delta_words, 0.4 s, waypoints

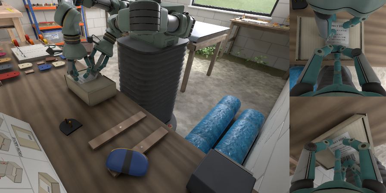R -278 349 614, -2 100 -1, 23 1 97, 30, tips 0 -23 147, 20 12 147, -20 11 147. L -227 343 670, -45 80 -40, -89 -36 28, 0, tips 0 6 146, 6 -3 146, -7 -5 146. Base. Camera 1242, 4 59 81, 100 -6 0

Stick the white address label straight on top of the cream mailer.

R right 2 down 17 away 1 tipaway 0 open 1i500500500m500501500 L right 0t500491495i490506494m509506494 B500500500
